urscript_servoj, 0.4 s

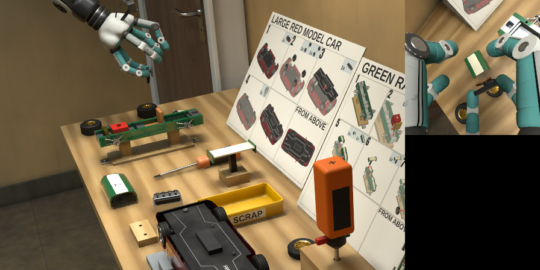R joints -37 18 121 -74 40 -67, 580 195 188, 66 -28 -70, -68 16 -71, 66, tips 0 -41 146, 39 -13 146, 24 33 147, -24 33 147, -39 -12 146. Torso joints 679. Base. Camera 217 -1366 628, 26 89 -38, 94 -33 -11
servoj([-0.6399, 0.3222, 2.1163, -1.2974, 0.6949, -1.1702])
rq_move(148)
set_thumb([0.000, -0.041, 0.146])
set_index([0.039, -0.013, 0.146])
set_middle([0.024, 0.033, 0.147])
set_ring([-0.024, 0.033, 0.147])
set_little([-0.039, -0.012, 0.146])
set_torso([0.679])
set_base([0.000, 0.000, 0.0000])

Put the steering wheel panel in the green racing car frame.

rq_move(172)
set_thumb([0.000, -0.040, 0.147])
set_index([0.038, -0.013, 0.147])
set_middle([0.018, 0.032, 0.147])
set_ring([-0.018, 0.032, 0.146])
set_little([-0.038, -0.013, 0.147])
set_base([0.000, -0.016, 0.0001])
